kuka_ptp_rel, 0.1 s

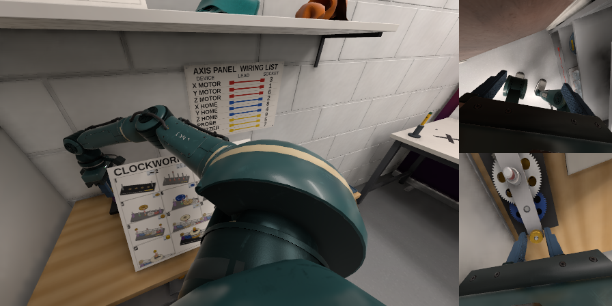R joints 92 31 -118 43 111 -74 155, 611 -349 856, -1 -1 -100, -57 82 0, 35. L joints 4 27 -48 114 18 -89 60, 292 112 665, 10 -6 -99, 13 -99 7, 110. Torso joints 368. Base. Head -72 34. Camera 56 -84 1314, 25 -78 -57, -95 -31 0

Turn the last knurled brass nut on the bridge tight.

R: PTP_REL {A1 -0.07, A2 -0.20, A3 0.12, A4 -0.44, A5 0.18, A6 -0.28, A7 -0.07}
